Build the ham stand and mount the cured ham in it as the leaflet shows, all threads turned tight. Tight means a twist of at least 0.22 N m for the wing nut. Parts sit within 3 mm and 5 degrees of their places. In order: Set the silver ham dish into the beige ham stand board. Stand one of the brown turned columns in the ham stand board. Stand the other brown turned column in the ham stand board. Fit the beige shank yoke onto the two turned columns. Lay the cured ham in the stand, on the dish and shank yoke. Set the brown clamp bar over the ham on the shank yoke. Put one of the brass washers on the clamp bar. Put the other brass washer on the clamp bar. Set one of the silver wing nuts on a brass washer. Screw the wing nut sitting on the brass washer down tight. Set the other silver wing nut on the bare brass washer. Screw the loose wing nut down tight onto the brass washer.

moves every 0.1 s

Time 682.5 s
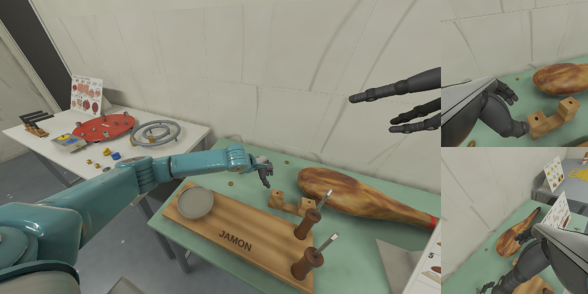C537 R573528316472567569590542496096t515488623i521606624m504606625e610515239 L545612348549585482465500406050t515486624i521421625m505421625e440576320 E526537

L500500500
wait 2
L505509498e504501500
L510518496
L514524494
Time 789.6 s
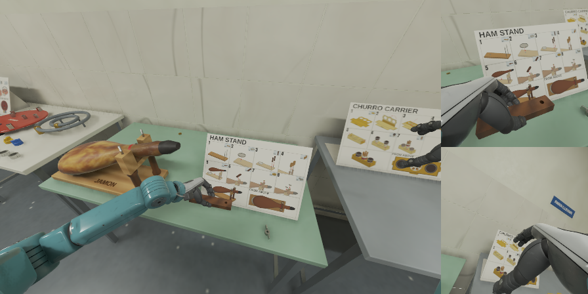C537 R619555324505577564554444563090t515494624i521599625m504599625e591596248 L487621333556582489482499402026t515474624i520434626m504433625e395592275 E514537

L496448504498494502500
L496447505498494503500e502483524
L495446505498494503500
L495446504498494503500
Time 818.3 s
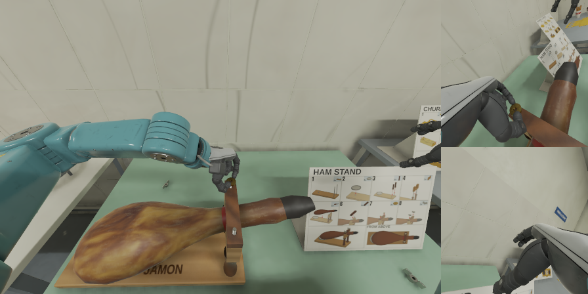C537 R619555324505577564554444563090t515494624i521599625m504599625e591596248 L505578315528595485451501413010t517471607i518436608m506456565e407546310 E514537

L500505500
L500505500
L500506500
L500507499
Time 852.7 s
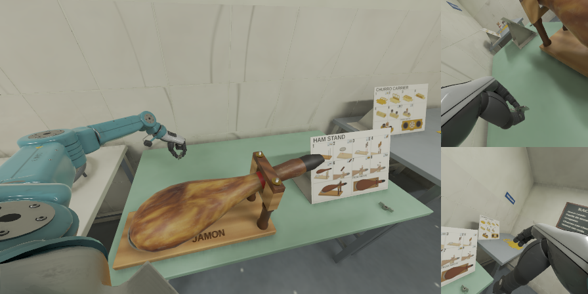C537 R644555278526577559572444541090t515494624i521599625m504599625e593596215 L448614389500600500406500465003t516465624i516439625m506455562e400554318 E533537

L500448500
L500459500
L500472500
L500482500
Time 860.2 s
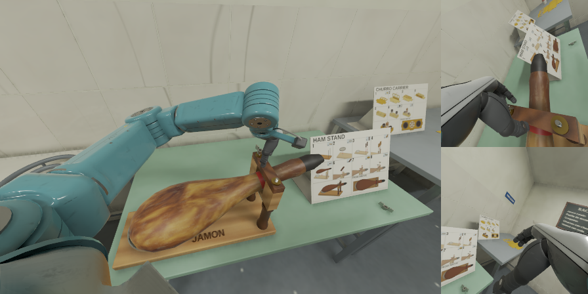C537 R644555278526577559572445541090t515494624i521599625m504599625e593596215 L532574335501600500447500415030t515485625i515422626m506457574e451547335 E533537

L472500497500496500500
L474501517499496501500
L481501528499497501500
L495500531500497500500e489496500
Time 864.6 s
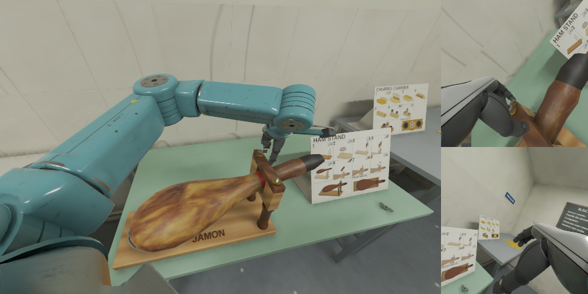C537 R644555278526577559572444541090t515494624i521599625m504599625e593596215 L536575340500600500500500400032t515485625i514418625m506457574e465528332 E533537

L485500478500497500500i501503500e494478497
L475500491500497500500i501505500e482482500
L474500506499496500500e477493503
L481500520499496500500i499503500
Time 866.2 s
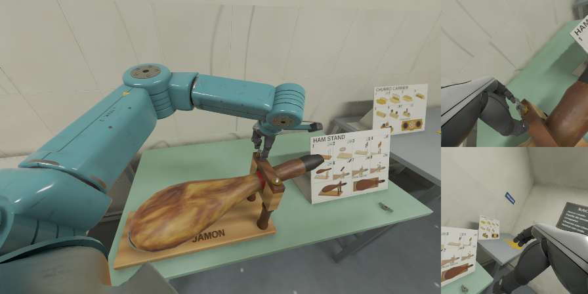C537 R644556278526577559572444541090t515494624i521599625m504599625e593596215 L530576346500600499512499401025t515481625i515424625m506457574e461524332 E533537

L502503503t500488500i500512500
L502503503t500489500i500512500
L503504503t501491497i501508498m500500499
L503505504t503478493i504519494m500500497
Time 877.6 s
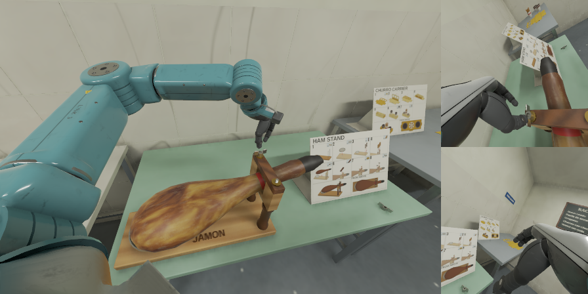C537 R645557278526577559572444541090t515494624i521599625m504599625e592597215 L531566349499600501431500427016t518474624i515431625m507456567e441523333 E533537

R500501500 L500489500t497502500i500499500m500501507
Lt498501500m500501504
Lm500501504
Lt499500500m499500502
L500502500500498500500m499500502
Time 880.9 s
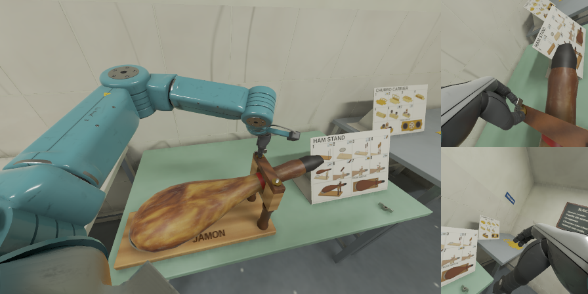C537 R645556278526577559572444541090t515494624i521599625m504599625e592597214 L531578348500600500462500408002t517465623i519440625m506456569e449524334 E534537

L500500500500504501500t501481493i500519492m500500497
L498500501500518500500t503484494i502516494m500500497
L498500501500533500500t503487496i502512496m500500497
L498500501500540500500t502490497i502510497m500500497
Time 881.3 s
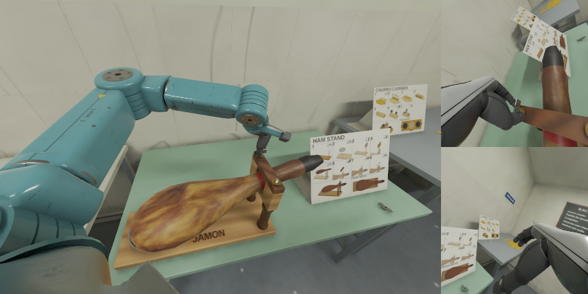C537 R645556278526577559572444541090t515494624i521599625m504599625e592597215 L531578348500600500441500420002t518465623i516439625m506456565e443526334 E533537

L499500500500541500500t498491497i501509497m500499498e476506499
L500500500500537499500t495493498i501508497m500499498
L501500499500533499500t493494498
L502500497499531500500t495493498
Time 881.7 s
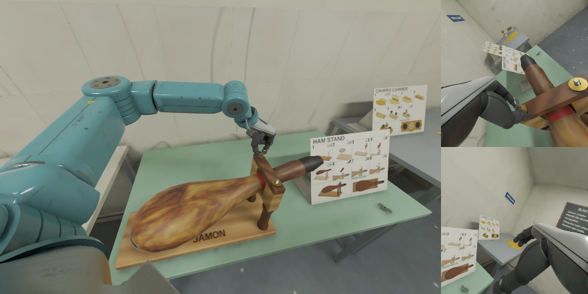C537 R645557278526577559572444541090t515494624i521599625m504599625e592597214 L531579349500600501408500460003t524465623i515438625m506455563e436530334 E533537

L501500499500499500500t493490497i502513496
hold
hold
Lt495489496
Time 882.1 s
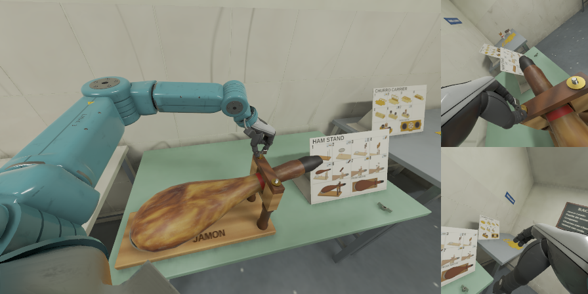C537 R645557278526577559572444541090t515494624i521599625m504599625e592597214 L531579349500600501409500459003t522465624i515439625m506455562e436530334 E533537

hold
Lt496490497i502511497
L501500500500496500500t498495499i501505499
L501500500500491500500t500501500i500499500
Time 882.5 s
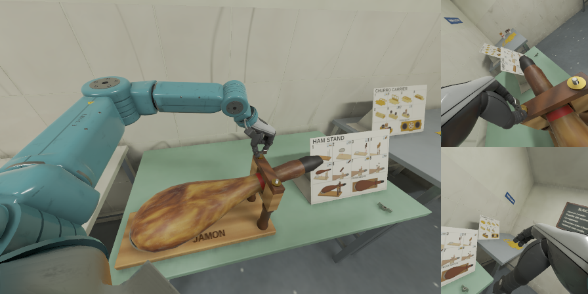C537 R645557278526577559572444541090t515494624i521599625m504599625e592597214 L531579349500600500410500457004t522466624i515439625m506455562e436530334 E533537

L500500500500488500500t500501500
L500500500500487500500t500501500i500498500
L500491500500490500500t500501500i500497500
L500478500t500503500i500496500
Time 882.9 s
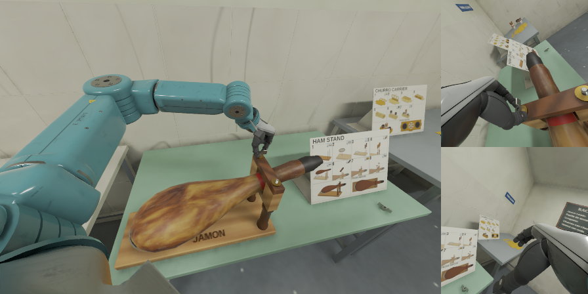C537 R645557278526577559572444541090t515494624i521599625m504599625e592597214 L531578349500600500418500442007t522468624i515436625m506455562e437528334 E533537

L501469500t497507500i500496500m500501505
Re500500499 L501467500t495507500i500497500m500501506e502483497
L500477500t495505500i500497500m500499507
L499490500t496502500m500500506
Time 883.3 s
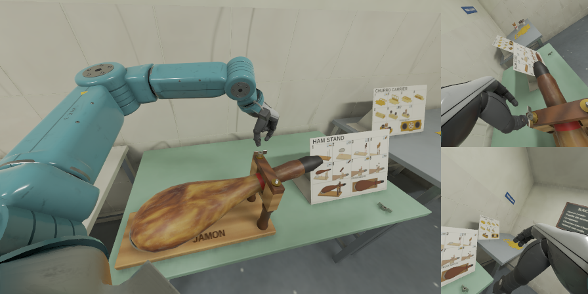C537 R645557278526577559572444541090t515494624i521599625m504599625e592598214 L531566349500600501419500442016t518475624i515432625m506456568e438523333 E533537

Lm500500505
L500500500m500501504
Lm500500502
L500500500500498500500t499500500m500500502
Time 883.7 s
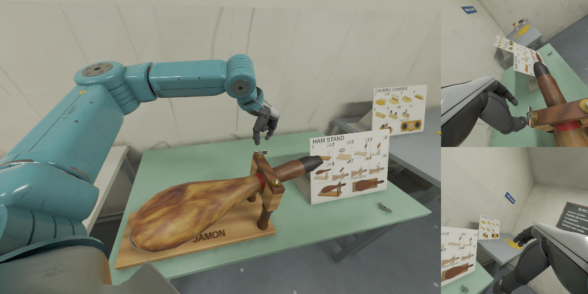C537 R645557278526577559572445541090t515494624i521599625m504599625e592598214 L531566349500600500419500442017t516476624i516431625m506456573e438523333 E533537

L500503500500491500500
L501505500500484500500
L501505500500481500500
L501505499500481500500
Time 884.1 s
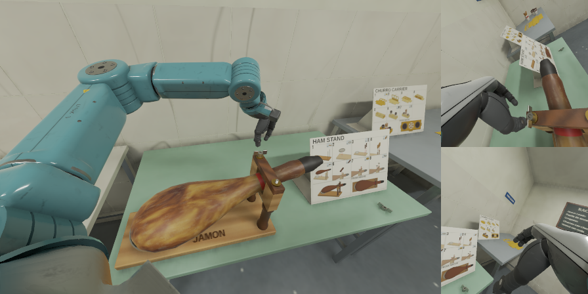C537 R645557278526577559572444541090t515494624i521599625m504599625e592597214 L531567349500600500431500427017t515476624i516431625m506456574e441522333 E533537

L500506499500481500500
L501506499500481501500
L501506499500482501500
L501505499500482500500e516493498
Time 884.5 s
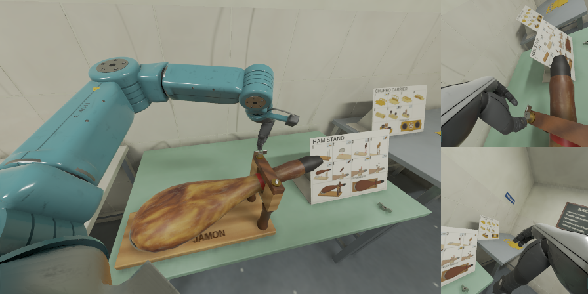C537 R645557278526577559572444541090t515494624i521599625m504599625e592598214 L532569349500600500453500412017t515476624i516431625m506456574e446521333 E533537

L500504500501481500500e515494498
L500502500501481500500e517496498
L500502499500481500500
L500500500500482500500
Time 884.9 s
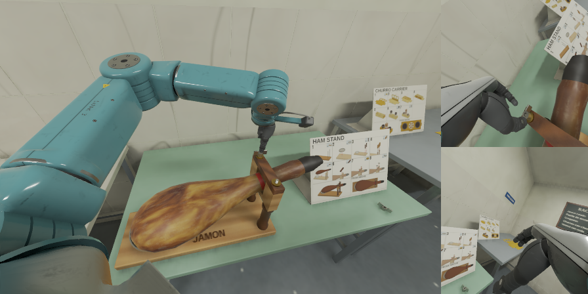C537 R645557278526577559572445541090t515494624i521599625m504599625e592597214 L531571348500600500480500402017t515476624i516431625m506456574e453519332 E533537

L500500500500482501500
L500500500500481501500
L500500499500481500500
L500500500500481500500
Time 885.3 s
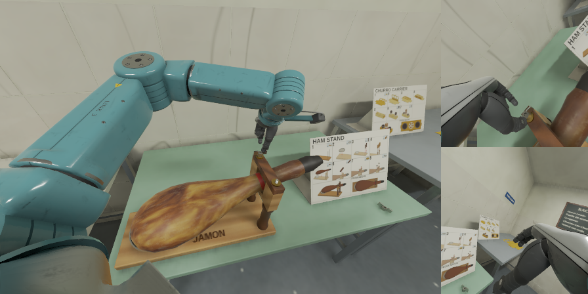C537 R645557278526577559572444541090t515494624i521599625m504599625e592597214 L531571348500600500507500400017t515476624i516431625m506456574e460519331 E533537

L500500500500482500500e517496495
L500500500500482500500
L501499500500481500500e519494493
L501500499500481501500e519491491
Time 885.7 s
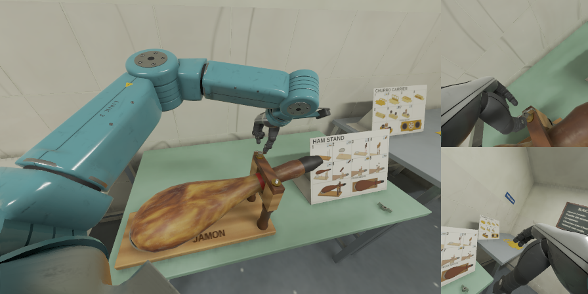C537 R645557278526577559572444541090t515494624i521599625m504599625e592597214 L532571349500600500534500406017t515476624i516431625m506456574e467517329 E533537

L500500499500482501500e518489490
L500501500500482500500e516490490
L500500501500481500500e517492490
L500499500500481500500e517493490
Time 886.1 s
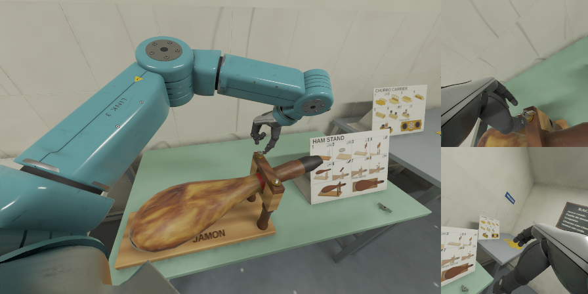C537 R645557278526577559572445541090t515494624i521599625m504599625e592597214 L532571348500600500555500416017t515476624i516431625m506456574e474513325 E533537

L500499500500481500500
L500500500501482500500
L500501500500482501500
L500501500500481501500
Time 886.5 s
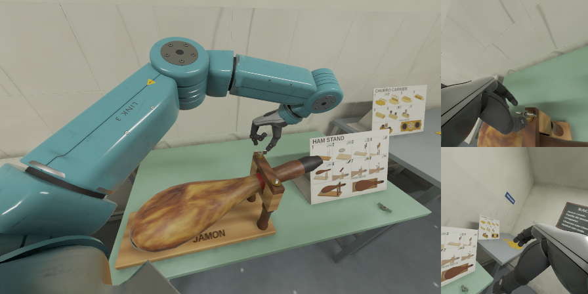C537 R645558278526577559572444541090t515494624i521599625m504599625e592598214 L532571349500600500578500437017t515476624i516431625m506456574e481514322 E533537

L500500500500481500500
L500500500500482500500e514501492
L500500500500482500500
L500499500501481500500e514503492
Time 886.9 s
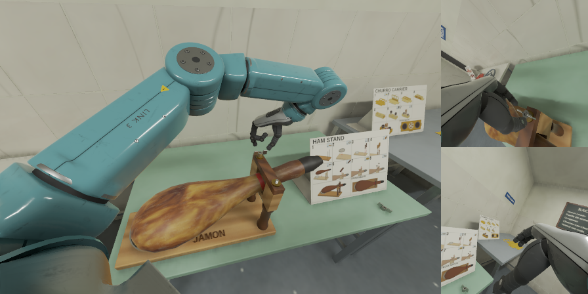C537 R645558278526577559572444541090t515494624i521599625m504599625e592598214 L532571349500600500591500458017t515476624i516431625m506456574e486516319 E533537

L500501500500481500500
L500501500500482500500e514503491
L500505500500484500500
L500509500500488500500e512507495
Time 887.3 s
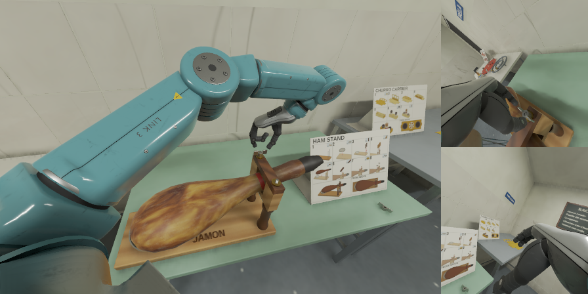C537 R645557278526577559572445541090t515494624i521599625m504599625e592597214 L531571348500600500599500486017t515476624i516431625m506456574e492517316 E533537

Re499499500 L500520500500493500500
L500523500
L501520499i500500501
Lt500497500
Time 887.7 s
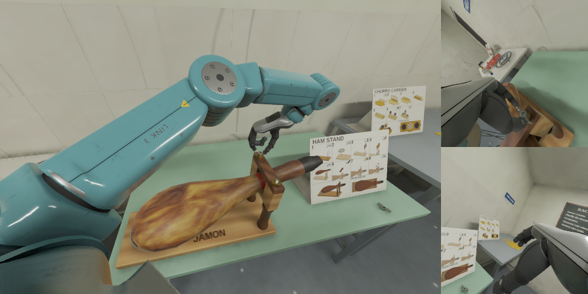C537 R645557279526577559572444541090t515494624i521599625m504599625e592598215 L531575349499600502600501493016t515476624i516434623m506456574e494520316 E533537

Lt501489498i500504501m500500498
Lt502482495i501511498m500500497
Lt503481495i502514497m500500497
Lt504476491i503523493m500500497
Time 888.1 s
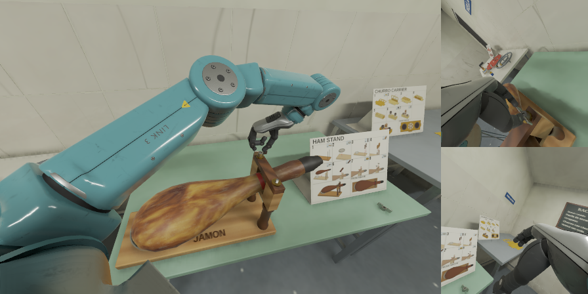C537 R645557279526577559572444541090t515494624i521599625m504599625e592598215 L531575349498600502600502493003t513464622i516436622m506456572e494520316 E533537

Lt505478491i504525492m500500497
L508518500i504524492m500500497
Lt501492497i503523492m500500497
Li499521492m500500497
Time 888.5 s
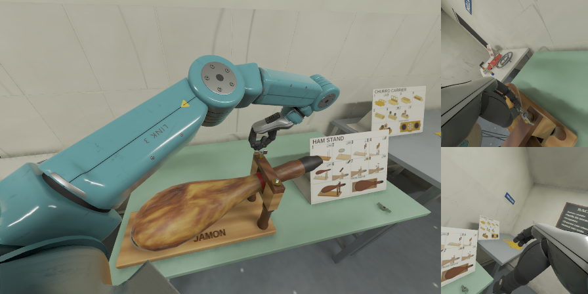C537 R645557279526577559572444541090t515494624i521599625m504599625e592598215 L530575349498600502600502494000t518450617i521442622m506456568e494520317 E533537

Lt501491496i499522491m500500497
L508519500t501490495i502523490m500500497
Lt502491496i503521492m500500497
L502502502500500500500t501492496m500499498
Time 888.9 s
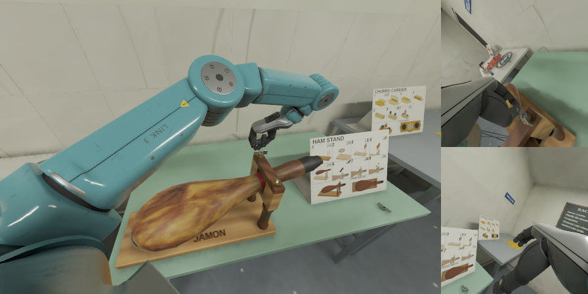C537 R645557279526577559572444541090t515494624i521599625m504599625e592598215 L530575350498600502600502494000t517450617i518442622m506456565e494520317 E533537

Li503520492
L503502500500500500500t502491494i505521491m500499499
hold
Li504519491
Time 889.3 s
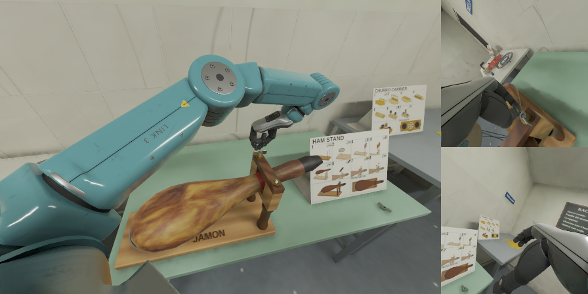C537 R645557278526577559572444541090t515494624i521599625m504599625e592597214 L530574349497600502600503494000t516452618i516445623m506455562e493520316 E533537

L500500500500500500500t499520505i499490504m500501509
hold
hold
Li499491503
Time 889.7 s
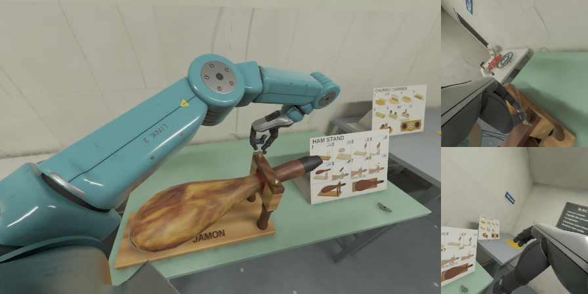C537 R645557278526577559572444541090t515494624i521599625m504599625e592597214 L530574349497600502600503494005t515469622i516441625m507456571e493519316 E533537

Lt500501501i499491502m500500502
Lt500499501m500500502
L499503501500498500500t500504501i498485501m500500502
Re500501500 L499505501499493500500t500507501i498483501m500500502e506503496
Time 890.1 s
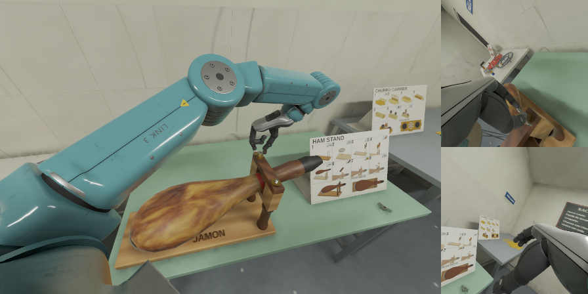C537 R645557278526577559572444541090t515494624i521599625m504599625e592597214 L530574349498600502600503495009t515471623i516438626m507456573e493519316 E533537

Re500501500 L499506501499489500500i499486500e511503491
L500506501499487500500t501506501i500497500e515505489
Re499499499 L500500501500489500500t502506502i501502500e512502489
L500497500i501504500
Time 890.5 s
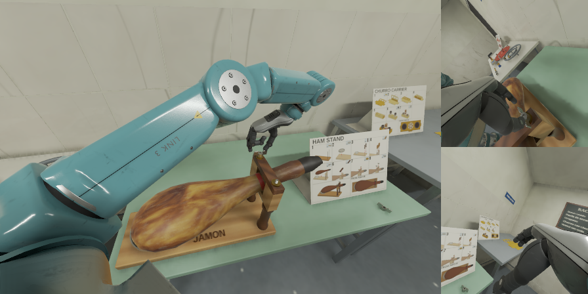C537 R645558279526577559572444541090t515494624i521599625m504599625e592598214 L530574349498600501599502512020t514475623i515424627m507456574e498520312 E533537

L500497500t502504502i500504500
R500500500 Lt501499500i500503499
Lt500497499i500503499
hold
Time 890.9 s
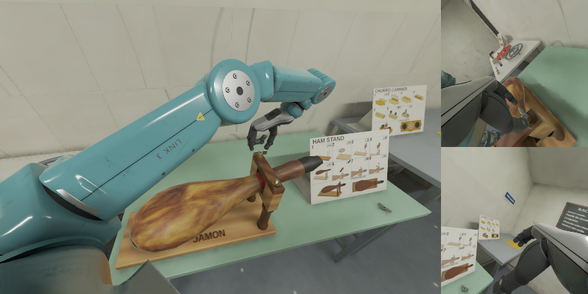C537 R645558278526577559572444541090t515494624i521599625m504599625e592598214 L530573349498600501599502513021t516479625i515428626m507456574e498520311 E533537

hold
Re506504504 L501498499500507499500
L503495499499515499500e490489503
L504494499499519499500e487488505
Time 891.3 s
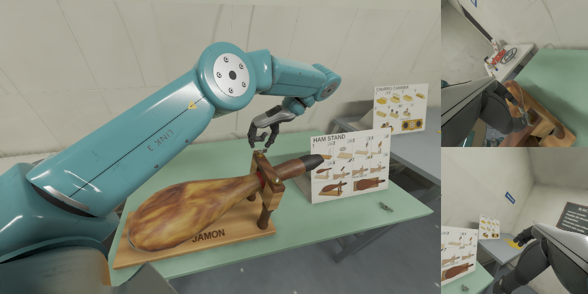C537 R644555278526577559572444541090t515494624i521599625m504599625e592596214 L530569348499600500600501499018t516476624i515429626m507456574e496515311 E533537

L503493500499519499500e485488506
L501495499500519499500e485489508
L501496500500520499500e484489507
L501497500500520500500
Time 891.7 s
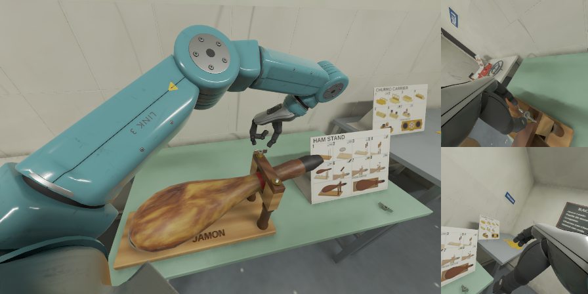C537 R644556278526577559572444541090t515494624i521599625m504599625e593597215 L531568348500600500597500474018t516476624i515429626m507456574e490511314 E533537

L501496500500519500500
L500496500500519500500
L499497500500519500500
L500498500500519500500
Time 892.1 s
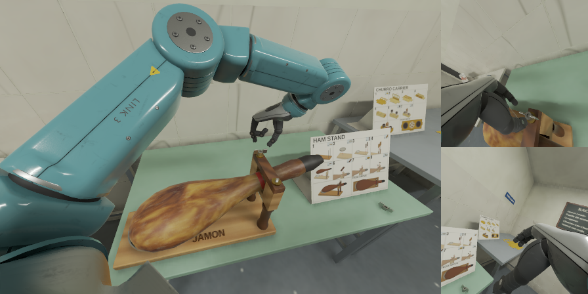C537 R644556278526577559572444541090t515494624i521599625m504599625e593597215 L531566348500600501584500445018t516476624i515429626m507456574e485505315 E533537

L500498500500519500500t500499500
L500498500500519500500
L500499500499519499500e482497508
L500499500499519499500
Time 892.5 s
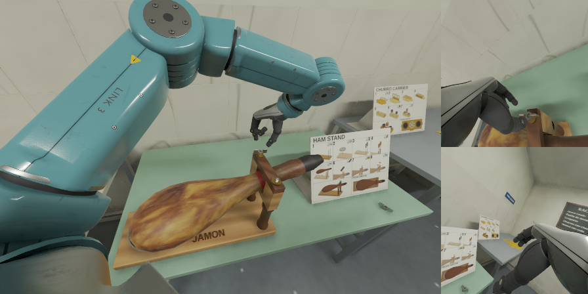C537 R644556278526577559572444541090t515494624i521599625m504599625e593597215 L531566348500600500568500426018t516476624i515429626m507456574e478502317 E533537

L500500500500519500500
L500499500501519500500
L500500500500519500500
L500500500500519500500
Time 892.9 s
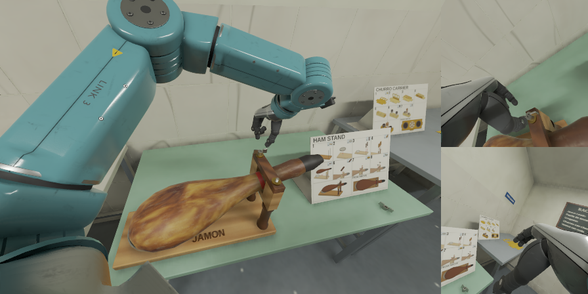C537 R644556278526577559572444541090t515494624i521599625m504599625e593596215 L531565348500600500541500409018t516476624i515429626m507456574e471501319 E533537

L500500500500519500500
L500500500500519500500
L500500500499520500500
L500501500499520500500
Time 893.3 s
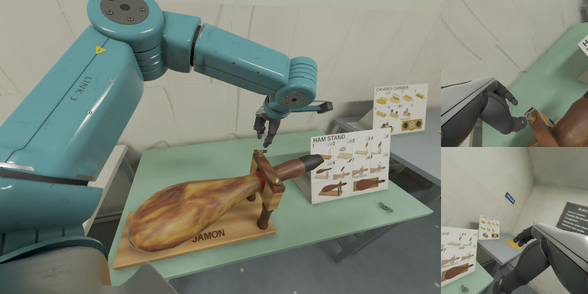C537 R644556278526577559572444541090t515494624i521599625m504599625e593596215 L531565348500600500514500401018t516476624i515429626m507456574e464500321 E533537

L499501500500519499500e481499504
L499501500500519499500
L500501500500519500500
L500501501500519500500
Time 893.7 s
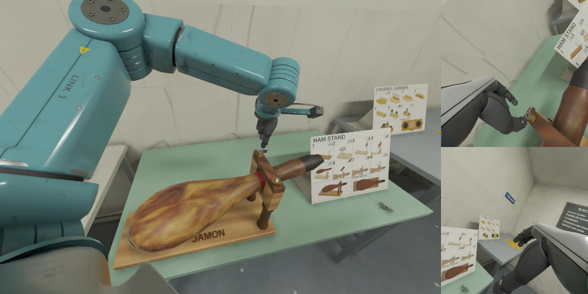C537 R644556278526577559572444541090t515494624i521599625m504599625e593596215 L531566348500600500486500401018t516476624i515429626m507456574e456501323 E533537

L500501501500519500500
L500501500500517500500
L500501500500513500500
L500500500500509500500
